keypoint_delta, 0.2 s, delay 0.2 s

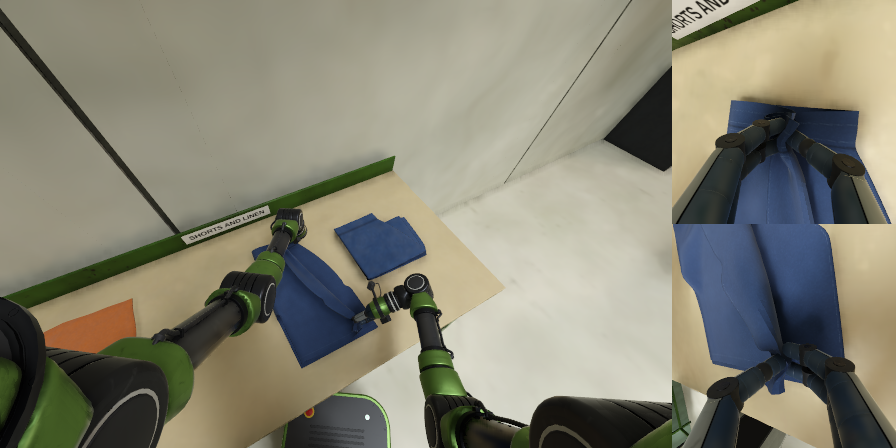R 75 905 283, -51 86 -4, 78 48 40, 0, tips 0 -6 143, 12 7 147, -12 7 145. L -218 906 583, -55 83 8, 78 48 41, 0, tips 0 10 144, 12 -6 148, -12 -7 145. Base. Head 4 53. Camera 1769, 0 80 60, 100 0 0

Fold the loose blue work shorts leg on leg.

R499498500480491488533519516t500476502i500520500m500521502 L498498499532518516480491489t500519501i500479499m500479502 B500500500
